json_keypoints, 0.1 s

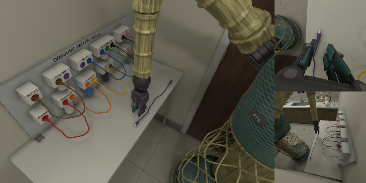R 530 -327 107, 2 1 -100, 61 -79 0, 30. Base. Camera 683 231 867, -17 -67 -72, -98 20 4
{"arm": {"points": [527.0, -328.3, 226.7, 514.3, -306.9, 106.7, 544.7, -346.7, 106.8]}, "base": [0.0, 0.0, 0.000]}

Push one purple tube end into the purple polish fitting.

{"arm": {"points": [522.7, -322.0, 197.0, 508.3, -301.6, 76.9, 541.8, -338.8, 77.1]}, "base": [0.1, 0.0, 0.000]}
